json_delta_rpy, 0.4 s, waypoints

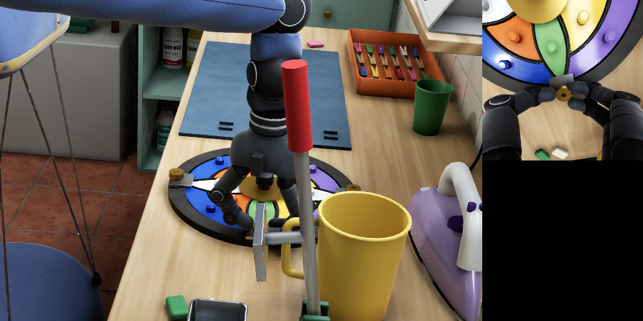R 746 -547 863, -1 0 -100, 98 -18 -1, 19, tips 0 -22 158, 15 19 159, -15 20 159. Base. Camera 869 -1579 1522, -14 88 -46, 98 19 7

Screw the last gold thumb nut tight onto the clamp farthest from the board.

{"arm": {"position": {"x": 0.0, "y": -1.3, "z": 1.0}, "rotation": {"roll": 0.4, "pitch": -0.2, "yaw": 44.7}, "thumb": {"thumb_x": 0.0, "thumb_y": 0.1, "thumb_z": -0.6}, "index": {"index_x": 0.0, "index_y": 0.4, "index_z": -0.1}, "middle": {"middle_x": 0.0, "middle_y": 0.1, "middle_z": 0.1}}}
